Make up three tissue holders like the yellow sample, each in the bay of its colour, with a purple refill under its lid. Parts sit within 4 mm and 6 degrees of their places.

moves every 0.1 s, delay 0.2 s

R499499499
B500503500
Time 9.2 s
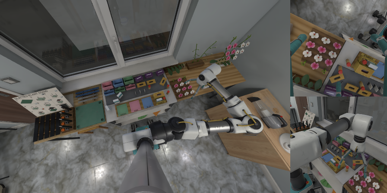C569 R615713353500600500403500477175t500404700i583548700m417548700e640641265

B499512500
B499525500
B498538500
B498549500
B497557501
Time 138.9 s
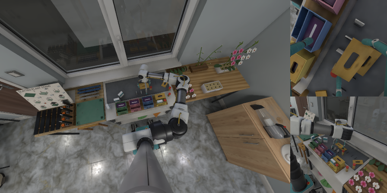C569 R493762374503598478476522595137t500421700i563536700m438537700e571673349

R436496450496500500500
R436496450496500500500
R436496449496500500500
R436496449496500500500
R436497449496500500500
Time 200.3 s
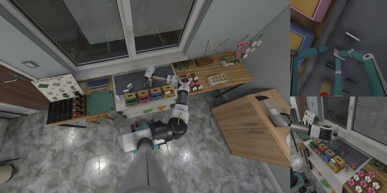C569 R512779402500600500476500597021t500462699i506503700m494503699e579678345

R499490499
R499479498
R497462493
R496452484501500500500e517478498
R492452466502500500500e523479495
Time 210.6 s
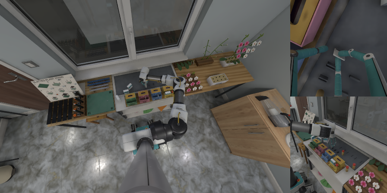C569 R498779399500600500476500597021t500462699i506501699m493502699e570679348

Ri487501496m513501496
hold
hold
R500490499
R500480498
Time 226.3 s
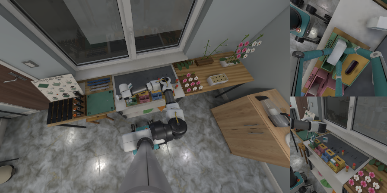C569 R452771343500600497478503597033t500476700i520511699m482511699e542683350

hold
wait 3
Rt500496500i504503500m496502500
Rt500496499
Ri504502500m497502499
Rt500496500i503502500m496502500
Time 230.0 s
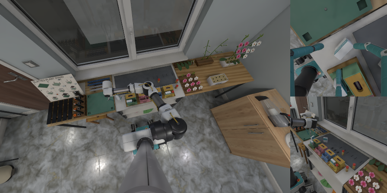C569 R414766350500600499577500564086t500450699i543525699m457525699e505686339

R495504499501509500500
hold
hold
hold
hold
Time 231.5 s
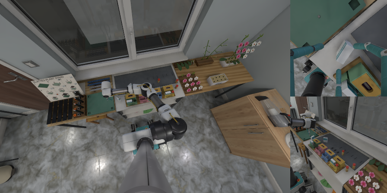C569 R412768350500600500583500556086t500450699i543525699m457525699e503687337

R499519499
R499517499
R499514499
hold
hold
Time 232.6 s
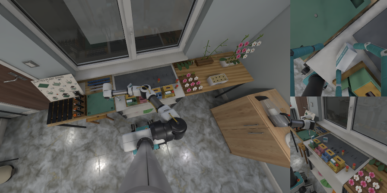C569 R412776350500600500583500556082t500450699i540523699m460523699e502690335

Ri495497500m506497500
Ri494497500m506497500
Ri493497500m507498500
Ri492498499m508498499
Ri491499499m509499499
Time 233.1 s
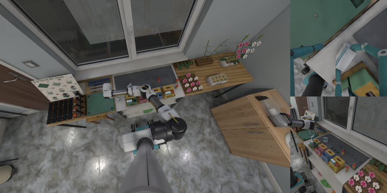C569 R412776350500600500583500556075t500450699i536520700m463520700e502690335

Ri490500499m510500499
hold
hold
R500490499500499500500
R501479499500498500500
R504463499500493500500e508481513
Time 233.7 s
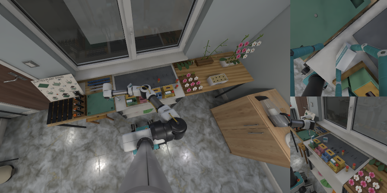C569 R412775350500600500583500556076t500450699i536521700m464521700e502690335

R510451498500487500500
R522444498500480500500
R535444497499476500500
R550455497499474499500
R562468496499473499500e561484526
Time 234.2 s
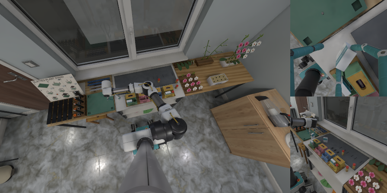C569 R417759350500600500572500569076t500450699i536521700m464521700e509683342

R569482495499473499500
R573491495499472500500
R575497494499472500500
R575499495499472500500
R575500494499473499500e573493504
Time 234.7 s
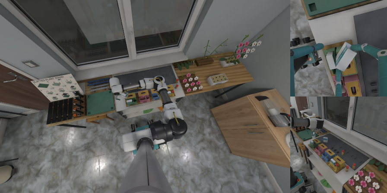C569 R445751349499600500540501592076t500450699i536521700m464521700e534679350

R574500494499473499500
R574500494499473499500
R574500494499473499500
R572503495500473499500
R568506495500473500500
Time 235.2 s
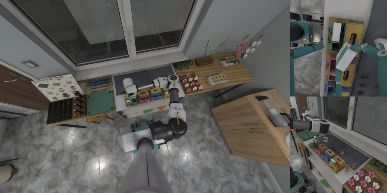C569 R473751347500600499506501600076t500450699i536521700m464521700e561677350

R557511495499476500500
R544515496499481500500
R527517497499487499500
R514517498
R505512498
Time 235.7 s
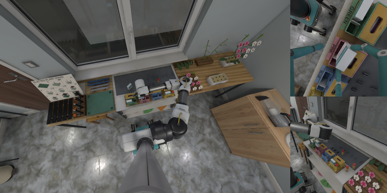C569 R491756346500600498479502598076t500450699i536521700m464521700e581676345

R501507499
hold
hold
hold
hold
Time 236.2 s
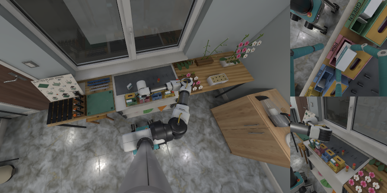C569 R492759346501600498477502597076t500450699i536521700m464521700e582678344

hold
R499502498501501500500
R498506497e501501499
R498512497
R498516497501500500500
R499520498
R500521498
R499521498
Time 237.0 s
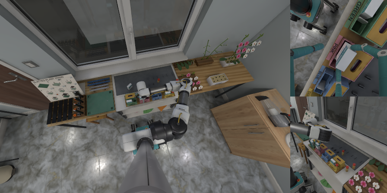C569 R492763346501600499478501597076t500450699i536521700m464521700e582680344

R499520498
R499517498
R500513498
R500508499
hold
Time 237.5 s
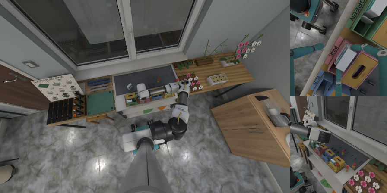C569 R492771346501600499478501597076t500450699i536521700m464521700e581684342

R499501499
hold
hold
hold
Ri507504500m493504500
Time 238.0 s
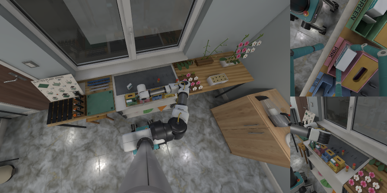C569 R492773346500600499478501597076t500450699i536521700m464521700e581684342

hold
Ri508504500m492504500
hold
Ri501500500m499500500
Ri499500500m501500500
hold
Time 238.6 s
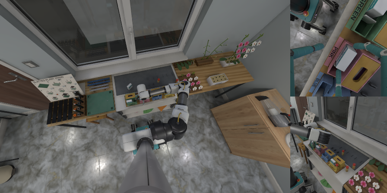C569 R492773346500600499478501597087t500450699i543525700m457525700e581684342

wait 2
R499489500
R497480502500499500500
R486474514500496500500e491484510
R474474528500491500500e478482515
R462478542500485500500e464482519
R454481551500480500500e455484519
R451484555501477500500e449485518
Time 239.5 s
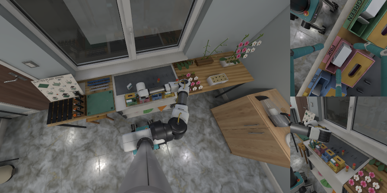C569 R486765352500600499471501596087t500450699i543525700m457525700e576679346

R449486557501475500500e446486516
R449488558501475500500e443487513
R449488558501474501500e442489510
R451491556501474501500e441490507
R455494551501475501500
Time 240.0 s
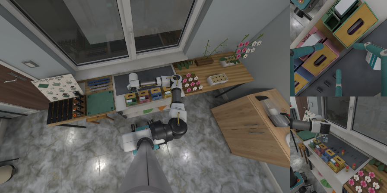C569 R469761371501600499445501584087t500450699i543525700m457525700e555674352

R464500540501479500500
R474504529501484500500
R484505516
hold
hold
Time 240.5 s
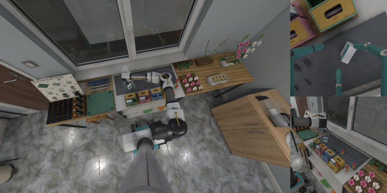C569 R455760389501600499423501564087t500450699i543525700m457525700e537673352

R499500500
hold
hold
R500506499500499500500
R500513499
R500521499
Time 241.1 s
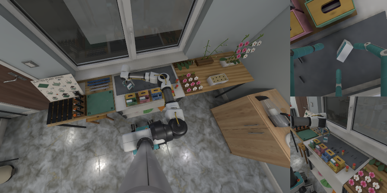C569 R454762390500600500422500563087t500450699i543525700m457525700e536673352

R499525499500499500500
R499524499
R499521499
R500516499
R500513498
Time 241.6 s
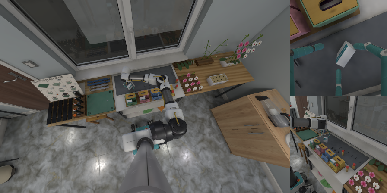C569 R454770390500600500422501562087t500450699i543525700m457525700e535678350

R500508499
hold
R499501499
hold
hold
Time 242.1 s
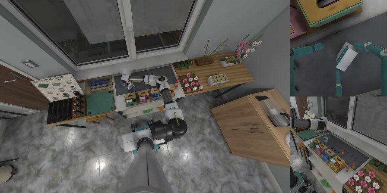C569 R454773390500600500422501562087t500450699i543525700m457525700e534680350

hold
Ri493496499m507496499
hold
Ri493496500m507496500
Ri495497500m505497500
Ri495497500m505497500
Ri493497500m506497500
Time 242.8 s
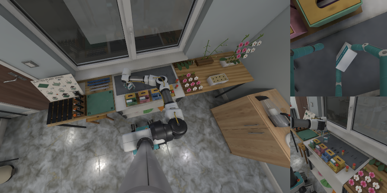C569 R454773390500600500422500562077t500450699i537521700m463521700e534680350

Ri492498500m507498500
Ri491498499m508499499
Ri491499499m510500499
Ri490500499m510501499
hold
hold
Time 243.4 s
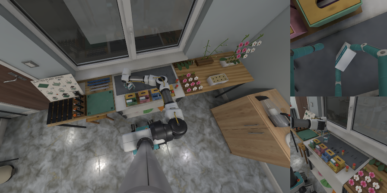C569 R454773390500600500422500562075t500450699i536520700m464520700e534680350

R500489499
R500478499500501500500e505488503
R503460498500504500500e512478506
R508448495500508500500e518473508
R523447488500511500500e536474508
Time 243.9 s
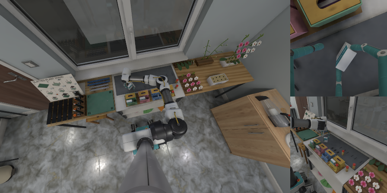C569 R454770390500600500422500562076t500450699i536520700m464521700e536677351

R539454481500513500500e553480505
R554469474499515500500e566487501
R564482470499515500500e574493495
R568491467499516500500e575497490
R570495466499515500500e575498485
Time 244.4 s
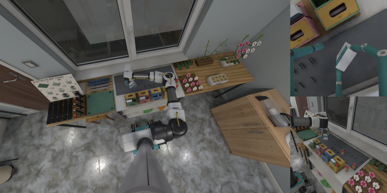C569 R468753384500600500434500575076t500450699i536520700m464521700e555670353

R571497466499516499500e573498481
R571497466499515499500
R571498466499516499500
R570497466499516499500
R570497466499516500500
